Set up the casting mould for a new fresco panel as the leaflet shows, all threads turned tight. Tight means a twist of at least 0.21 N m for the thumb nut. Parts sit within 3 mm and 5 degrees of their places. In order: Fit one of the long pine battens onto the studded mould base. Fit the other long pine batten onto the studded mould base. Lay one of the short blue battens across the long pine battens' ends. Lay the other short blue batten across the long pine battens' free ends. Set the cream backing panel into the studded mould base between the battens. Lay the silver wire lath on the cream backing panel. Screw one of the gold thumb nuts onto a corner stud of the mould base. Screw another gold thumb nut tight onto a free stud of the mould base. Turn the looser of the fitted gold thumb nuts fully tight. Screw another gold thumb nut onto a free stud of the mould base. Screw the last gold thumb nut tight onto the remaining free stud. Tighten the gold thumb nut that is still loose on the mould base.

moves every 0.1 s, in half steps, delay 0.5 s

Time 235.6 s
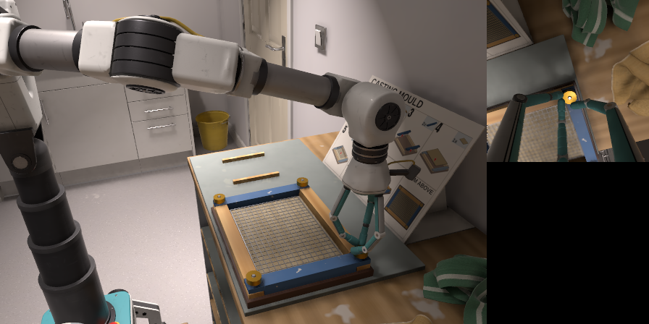C528 R552637411499600500447499415018t500482698i496516694m489494695e464536404

hold
hold
R495496502
R495496502500492500500t500495500i505503500m495503500
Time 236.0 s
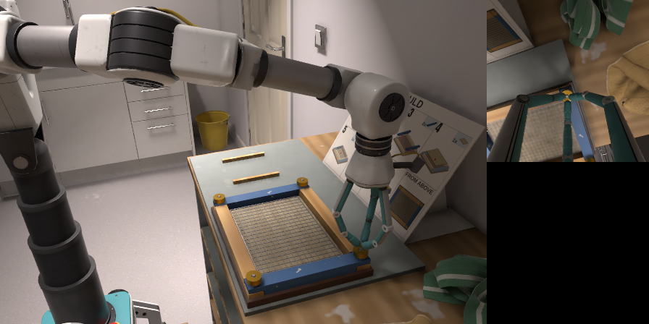C528 R553633410500600500447500415005t500489698i507504697m493504697e464532402

R495496502500476500500t500489500i510506500m491506500
R495498502500446500500i508505500m492505500
R495500502498412499500
R496500500498386499500e500514504
R496498500500372500500
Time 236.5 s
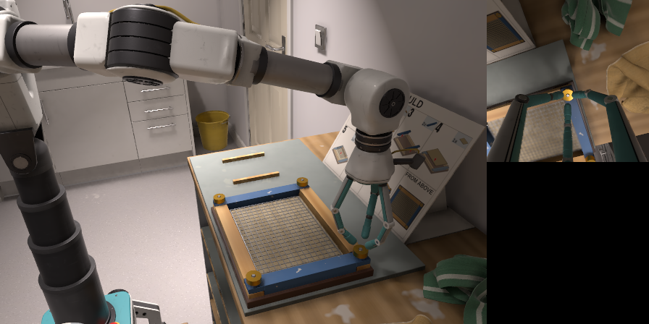C528 R553631410500600500447500415020t500483700i514508699m485508700e464531402

R496498500500382500500
R495498502500408500500
R493498501500440500500
hold
